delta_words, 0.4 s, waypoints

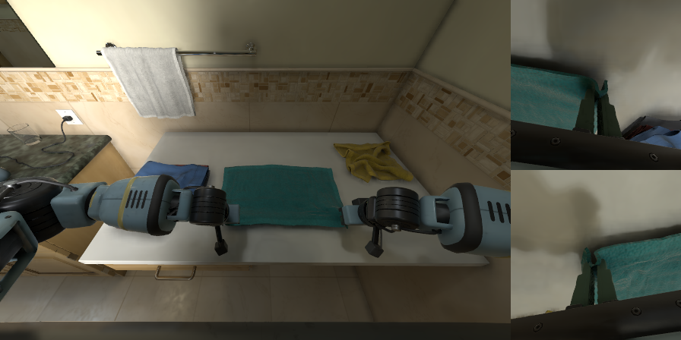R 292 502 267, 0 93 37, -100 0 0, 6. L -99 504 273, 0 92 38, -100 0 0, 6. Base. Head 0 46. Camera 1329, 0 72 70, 100 0 0

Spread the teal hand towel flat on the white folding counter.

R down 16 near 12 tipnear 4 open 1 L down 17 near 11 tipnear 4 open 1 B500500500
